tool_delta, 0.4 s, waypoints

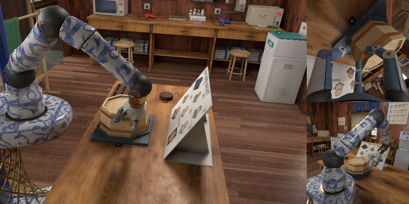R -60 568 930, -15 85 50, -24 -52 82, 45, tips 0 -30 146, 26 17 147, -26 17 146. Base. Camera 684, 2 45 89, 100 -5 0

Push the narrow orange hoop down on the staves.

R500505485500500500499t500500500i500498500m500498500 B500500500
